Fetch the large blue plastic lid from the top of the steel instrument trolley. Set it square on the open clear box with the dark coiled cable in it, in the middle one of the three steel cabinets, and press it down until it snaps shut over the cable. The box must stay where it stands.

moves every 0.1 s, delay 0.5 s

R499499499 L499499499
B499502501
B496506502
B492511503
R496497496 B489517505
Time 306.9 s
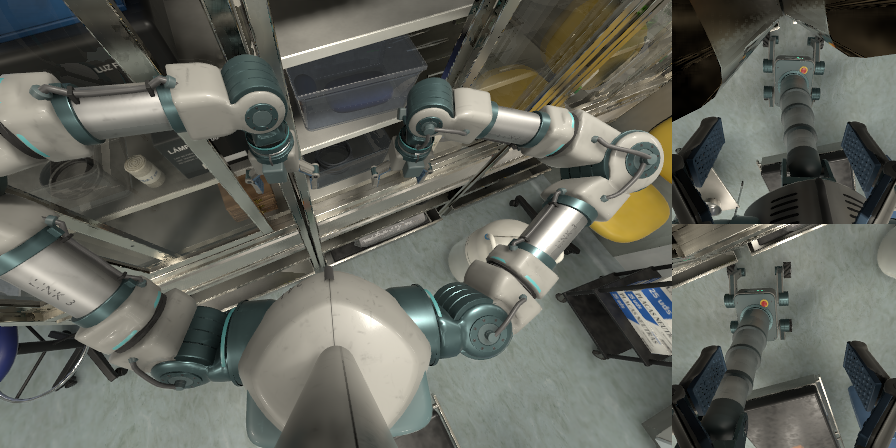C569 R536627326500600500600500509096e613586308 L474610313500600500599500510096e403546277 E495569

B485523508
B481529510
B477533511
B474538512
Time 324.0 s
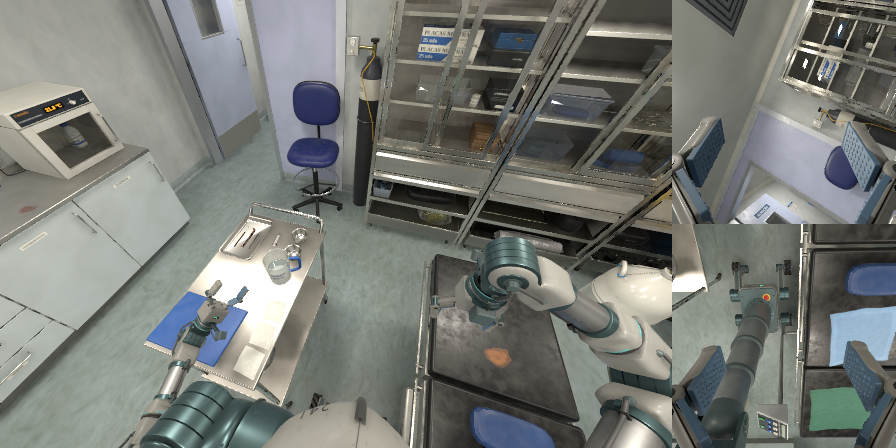C547 R567634302500600500596500473096e631616270 L406691343558460571533591525096e395685232 E516547

L460522454489490507500e507492477
L465517456489491506500e507491480
L471513460490492505500e506491483
L476510465492494504500e505493486
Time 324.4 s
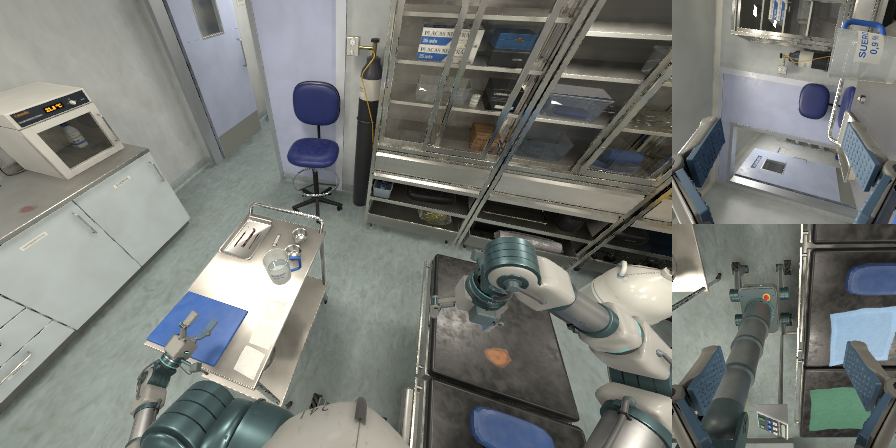C547 R567634302500600500596500473096e631616270 L385708327548484586512599511096e400682218 E516547

L480507470494495504500e504495488
L485504476495496503500e503495491
L490502483496497502500e503496493
L495500490498498501500
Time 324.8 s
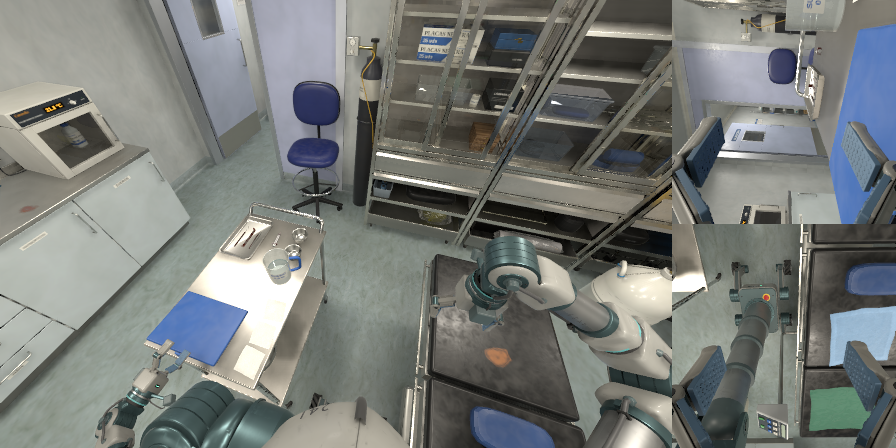C547 R567634303500600500596500473096e631616270 L368717307537504593500600495096e402678210 E516547

L498499495
hold
hold
hold
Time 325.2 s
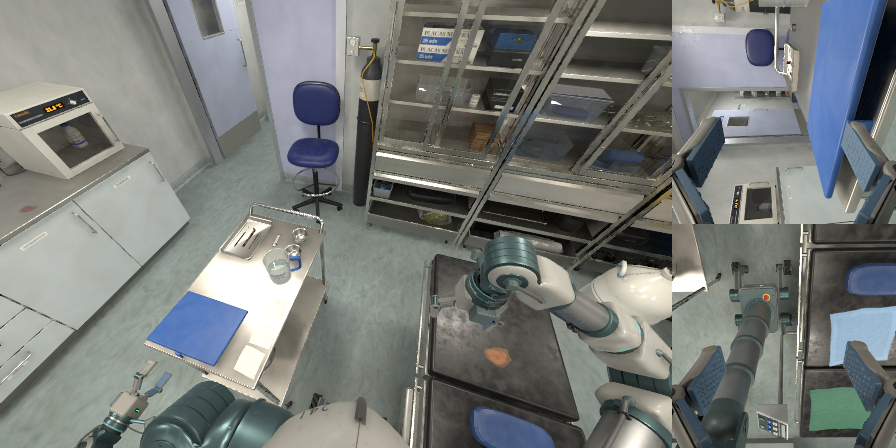C547 R567634303500600500596500473096e631616270 L360720296530514594496599486096e404675206 E516547

hold
hold
L502497499
hold
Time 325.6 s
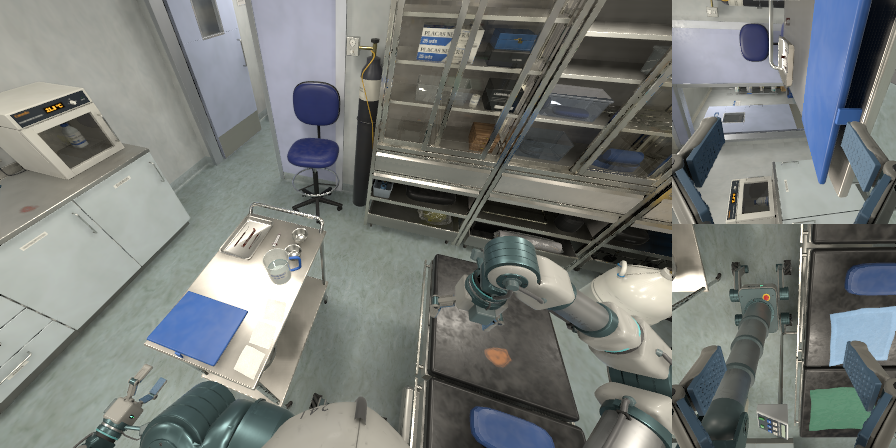C547 R567634303500600500596500473096e631616270 L359720294529516594495599485096e404675205 E516547

hold
L501498498
hold
L501499499500500500460
L501501500500500500460
L502505502500500500460
L504511506500500500460
L506518509500500500469
